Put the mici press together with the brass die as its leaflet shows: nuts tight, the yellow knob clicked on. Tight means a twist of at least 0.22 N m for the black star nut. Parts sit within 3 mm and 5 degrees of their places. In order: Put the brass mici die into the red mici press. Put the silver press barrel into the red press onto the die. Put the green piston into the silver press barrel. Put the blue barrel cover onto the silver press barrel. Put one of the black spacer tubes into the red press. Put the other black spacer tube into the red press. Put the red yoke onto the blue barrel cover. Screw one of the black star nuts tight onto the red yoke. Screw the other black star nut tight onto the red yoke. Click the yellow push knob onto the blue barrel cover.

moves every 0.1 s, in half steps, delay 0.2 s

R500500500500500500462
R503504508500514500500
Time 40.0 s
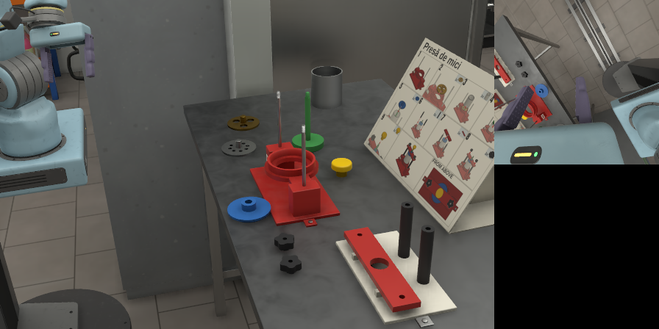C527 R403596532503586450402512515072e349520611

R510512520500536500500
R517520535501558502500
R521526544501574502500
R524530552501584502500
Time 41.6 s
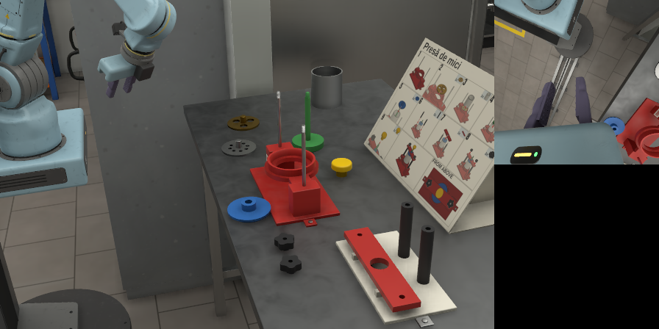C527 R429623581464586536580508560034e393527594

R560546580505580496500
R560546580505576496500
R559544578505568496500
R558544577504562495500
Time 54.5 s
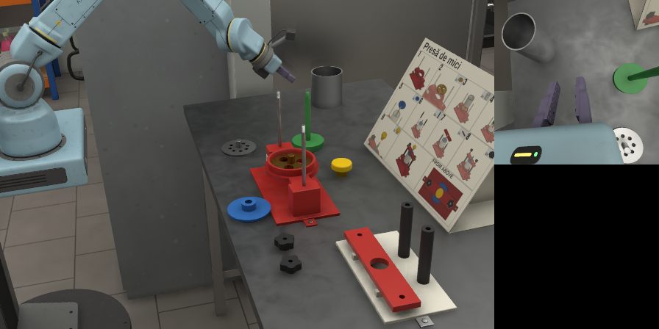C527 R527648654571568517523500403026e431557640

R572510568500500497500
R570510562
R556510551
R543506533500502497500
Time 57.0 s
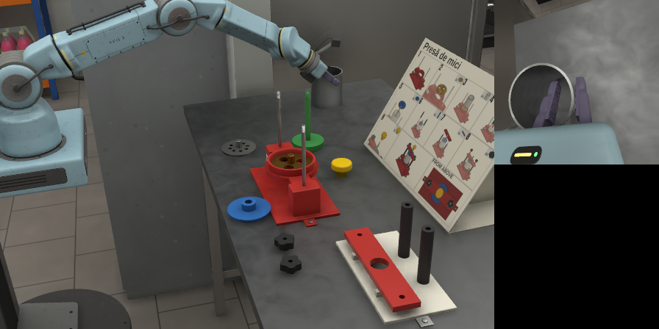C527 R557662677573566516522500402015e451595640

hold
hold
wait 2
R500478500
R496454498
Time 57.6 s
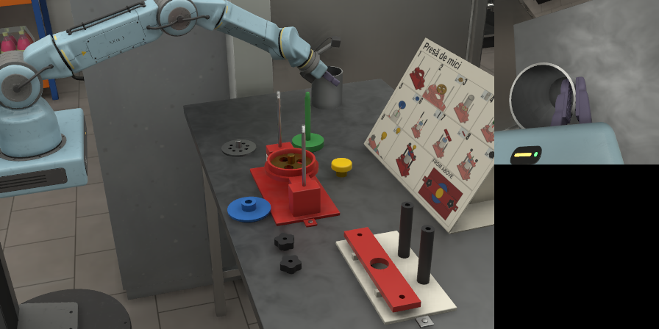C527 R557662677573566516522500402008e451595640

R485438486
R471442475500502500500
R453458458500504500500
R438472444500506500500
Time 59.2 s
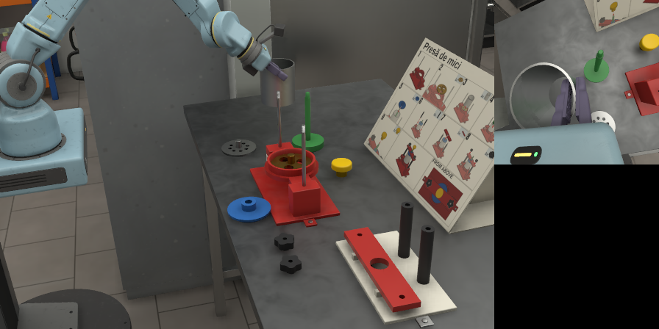C527 R514637625575566505507500400008e419545636

R459478406500506500500
R461478402500506500500
R461478399500508500500
R465478401500508500500
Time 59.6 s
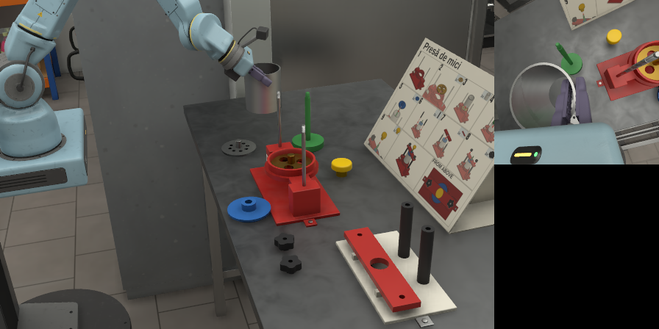C527 R505632605575566501502500400008e414538625

R471480402500506500500
R474484397500508500500
R483490395500510500500
R496494395500510500500
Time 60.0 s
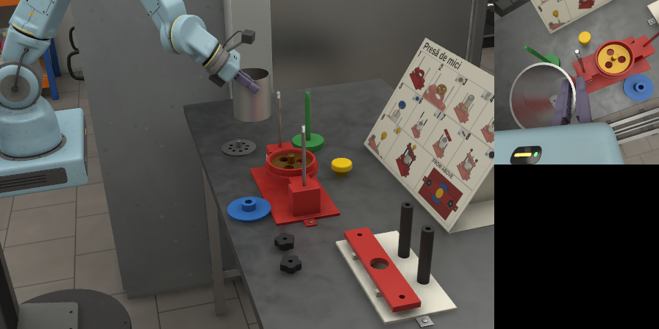C527 R497628582575566497496499400008e411535613

R515506401500510500500
R536520408500512500500
R556532435500510500500
R569538458500510500500
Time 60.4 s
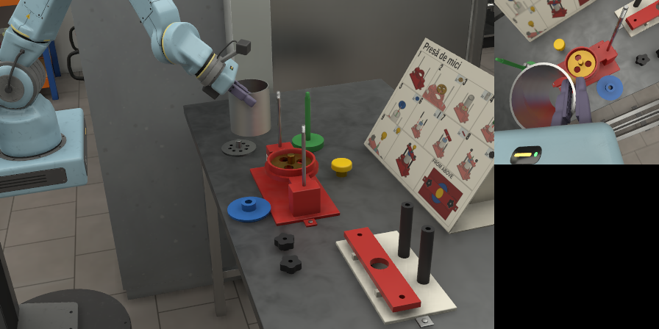C527 R498628560574566491489499401008e418539603

R561536481
R546528495500504500500
R524512502
hold
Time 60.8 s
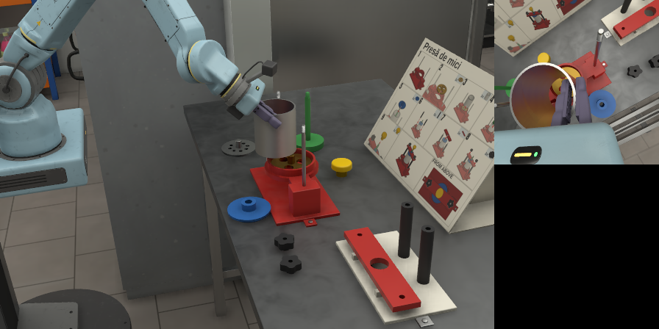C527 R511636552573567486483499401008e429549601

R500498503502500499500
hold
hold
hold
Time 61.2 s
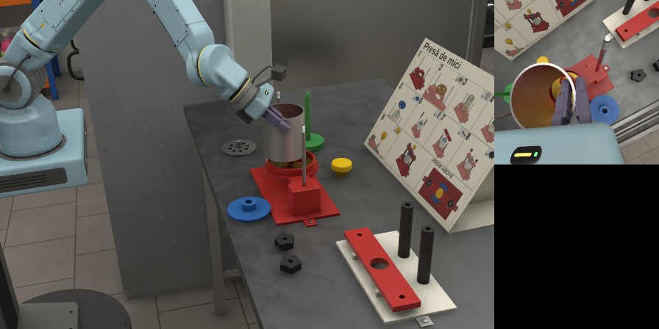C527 R513637552573566486482499402008e430549601

hold
R513502498
R524504495
R519512496
R506514498
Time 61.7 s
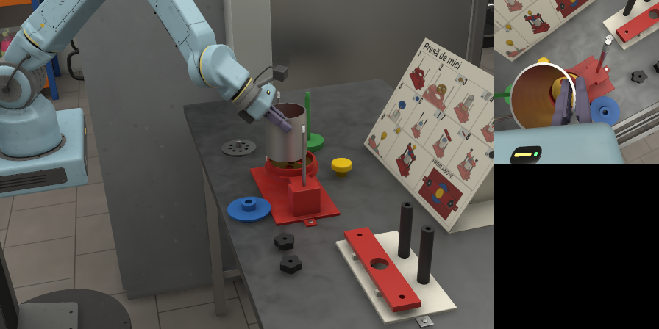C527 R516638552573567486482499402008e431551600

R500516500
R500516500
R500516500
R500516500
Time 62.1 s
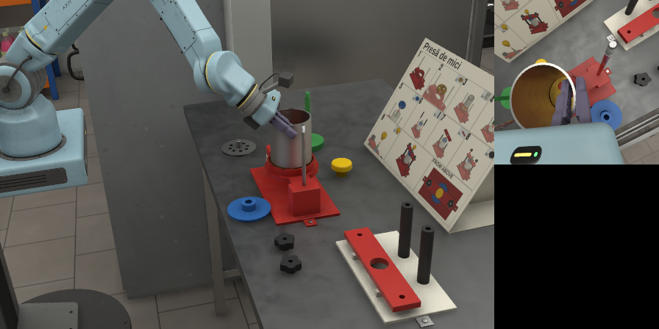C527 R517641551573567486482499402008e434554600

hold
hold
hold
R500502500500500500514
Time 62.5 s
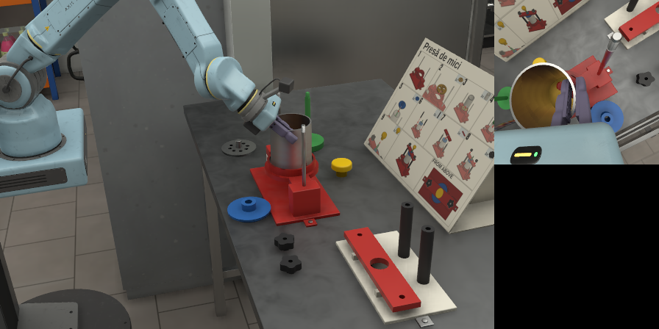C527 R517643551573566486482499402008e435555600

hold
hold
hold
hold
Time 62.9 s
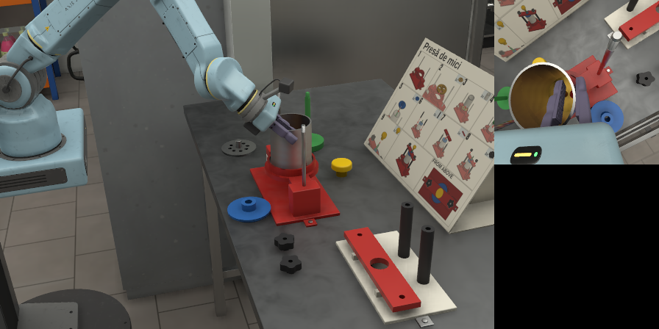C527 R517643551573567486482499402022e435555600

R496492498
R489484496
R483472498
R480466500
R481466502
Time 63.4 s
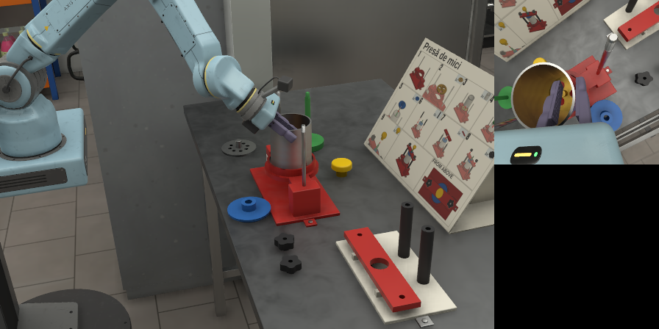C527 R515641551573566486482499402022e432552600

R486472501
R493484500
hold
hold
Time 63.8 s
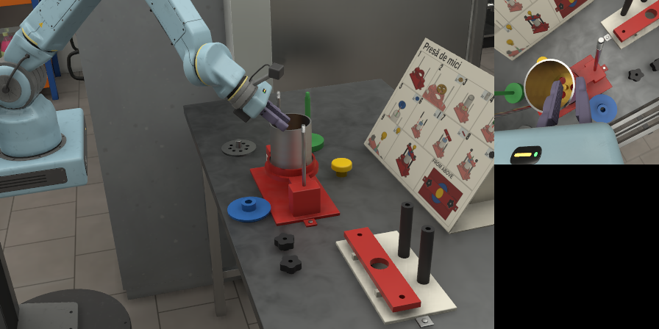C527 R512634551574566486482499402022e428547600

R504488519500498500510
R507474540500496500500
R510464563501492502500
R514460578501492502500
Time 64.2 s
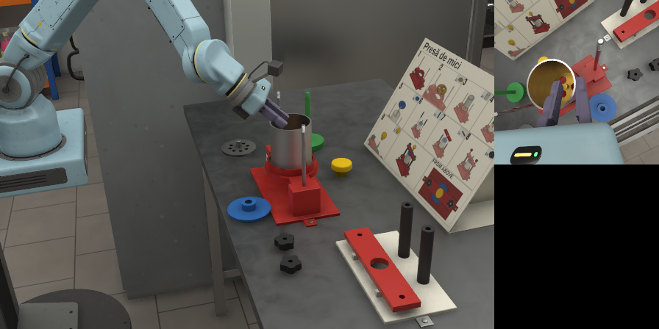C527 R512632554574566487483499401025e426546602

R515462586501492502500
R517468595500490503500
R517482595500490503500
R518496600501490502500
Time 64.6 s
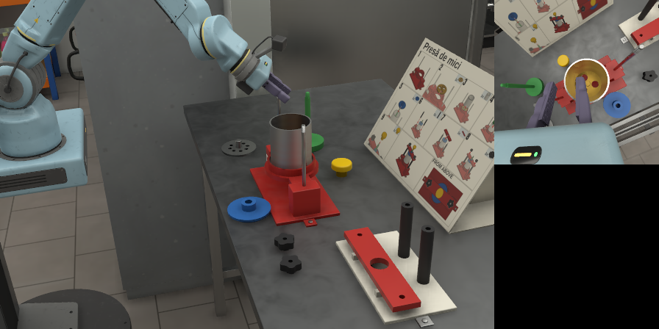C527 R515624571573567492489500401032e420540608

R518514600501490502500
R516530594500490500500
R515546589500490500500
R515556586501490502500
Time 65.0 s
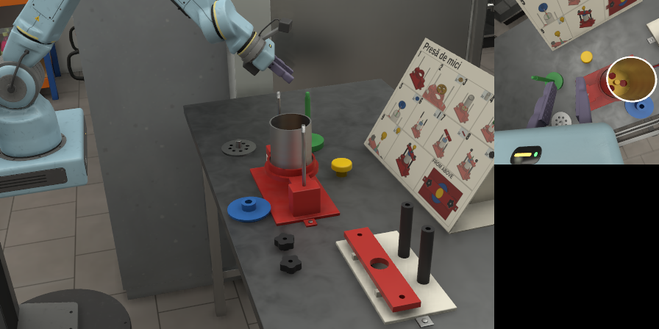C527 R519625592573568498497500400032e420541616

R514558578500492503500
R512558569500492503500
R509548556500492500500
R508536537
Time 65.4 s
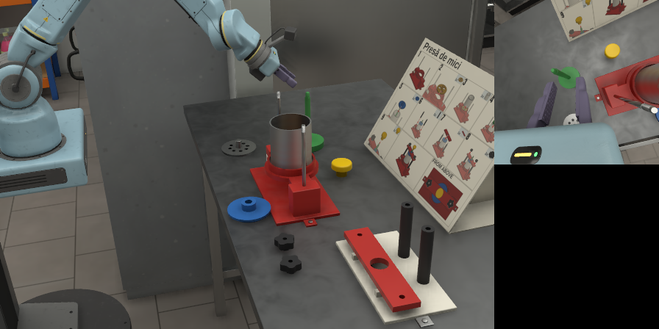C527 R522637610572569502503500400032e427549628

R503520520500498500500
hold
hold
hold
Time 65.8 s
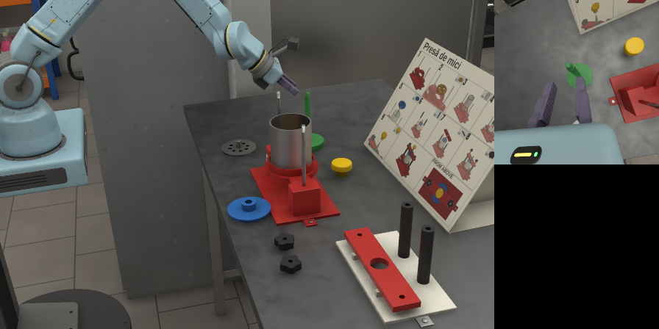C527 R523643617572569504507500400032e429552633

hold
R513512498
R526526495
R533538497
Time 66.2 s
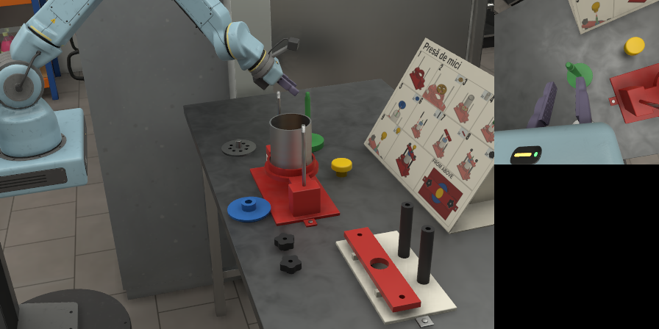C527 R524644617572569505507500400032e430553633

R530538503
R523530507
R516522508
hold
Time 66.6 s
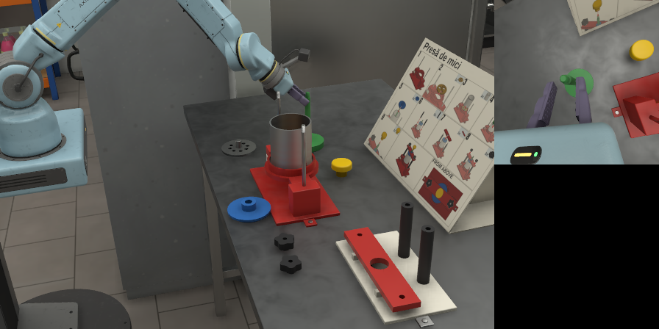C527 R530652617572570505507500400032e436561633

R501502502
hold
R500500500500500500468
hold
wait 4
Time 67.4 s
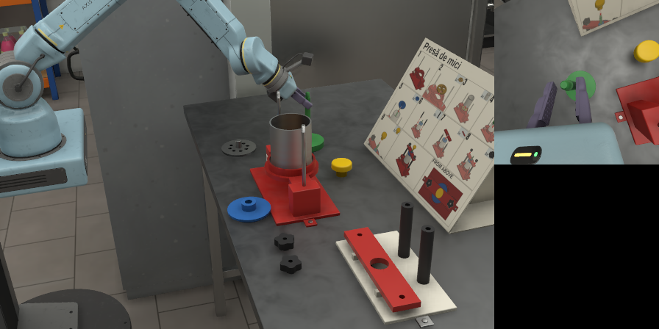C527 R531653618572569505507500400032e437562634

hold
hold
hold
hold
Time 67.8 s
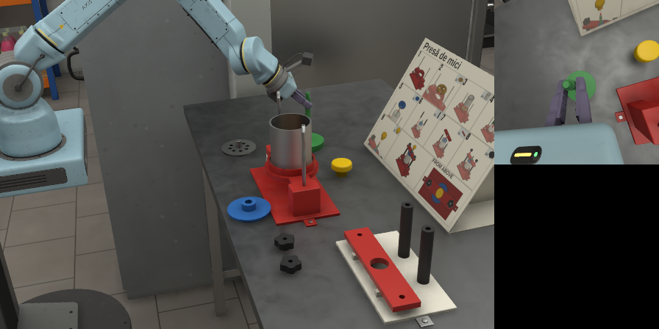C527 R531653618572569505507500400013e437562634

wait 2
R500476500
R498450497
R484430492
R465430487500502500500
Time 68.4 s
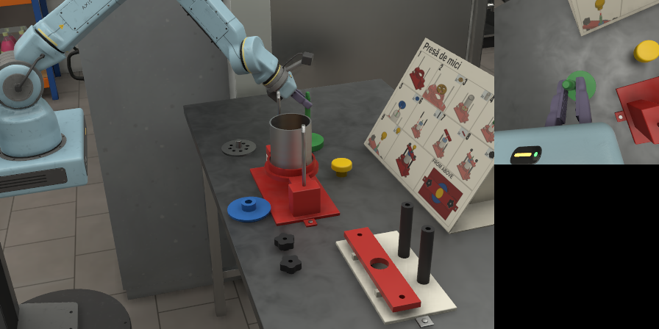C527 R531650618572570504507500400013e435558631

R444430479500506500500
R429434473500506500500
R422434466500508500500
R420434460500508500500
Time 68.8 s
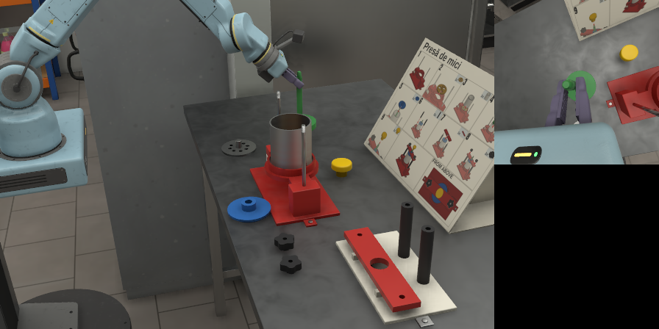C527 R522635614572570503504500400013e422545626

R420434458500508500500
R425436454500508500500
R441448459500506500500
R458460464500506500500
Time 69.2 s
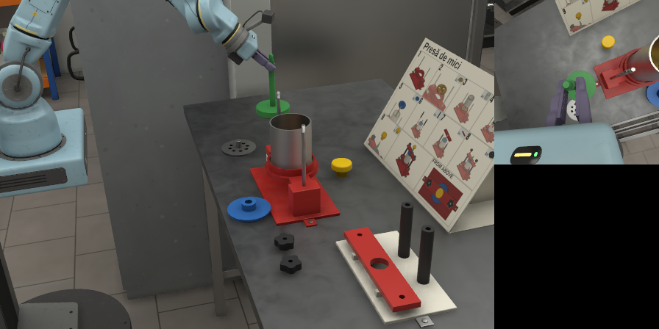C527 R505620605572569499498500400013e405531619

R465466467498506501500
R466466465
R474466459500504500500
R483472455500506500500
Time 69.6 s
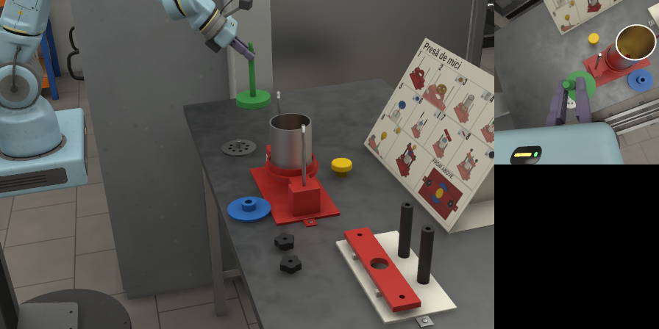C527 R495612597572570495494499400013e394526612

R487472452
R499474438500506500500
R522484420500508500500
R547496409500510500500
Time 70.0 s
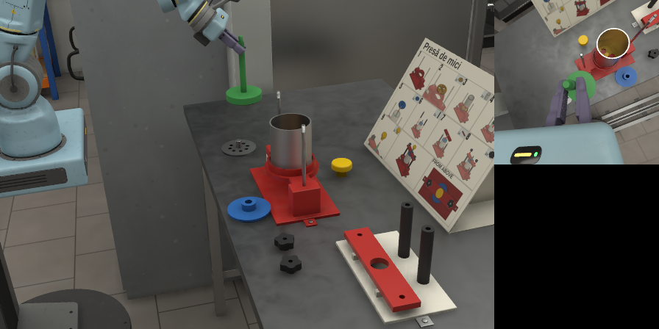C527 R491605587571570493491499400013e390525611

R561504411499510498500
R558510431499506498500
R550512447500504500500e557528479
R533508467500504500500
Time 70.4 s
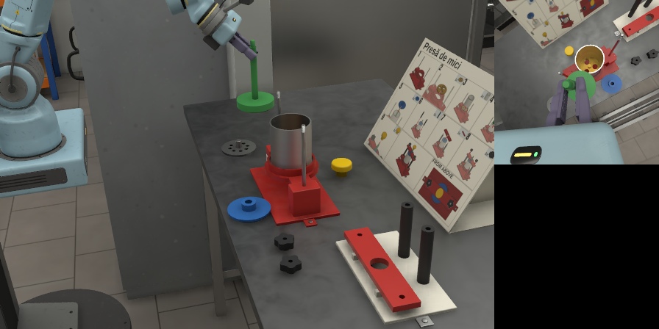C527 R502605569571570488484499401013e404531609

hold
hold
hold
hold
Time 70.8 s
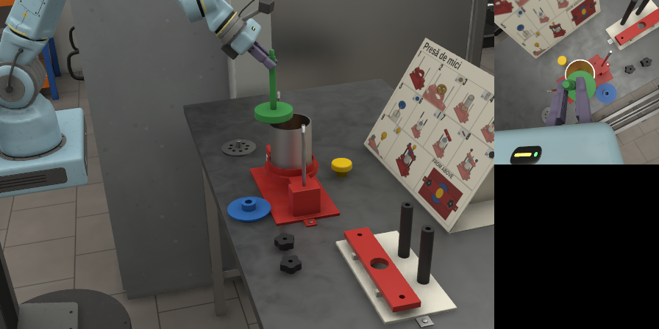C527 R507606563570570486482499402013e409533607

hold
hold
hold
R516498495
R532498493499500498500
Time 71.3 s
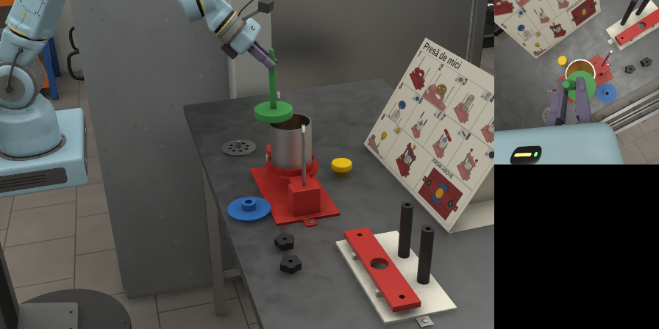C527 R507606563570570486482499402013e409533607

R540502493
R534502492
R522508493
R510512497
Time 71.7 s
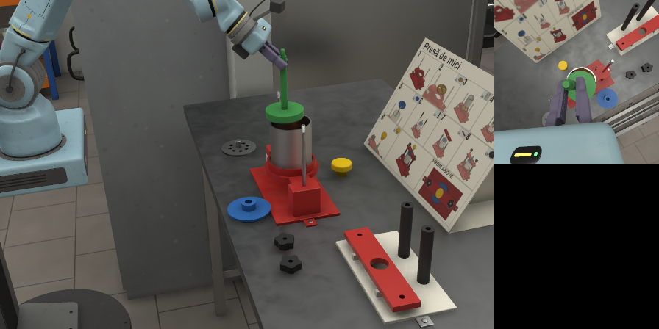C527 R515607562571569486482498402013e415537607

R502516499
R498518501
R500524500
R500532500
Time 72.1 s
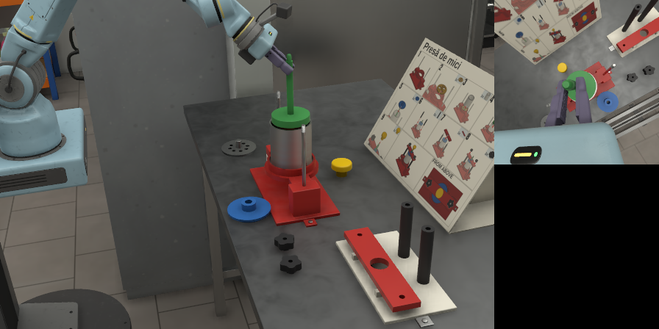C527 R516610561571569486482498402013e417538606

R500544500
R500556500
R500560500
R498554501
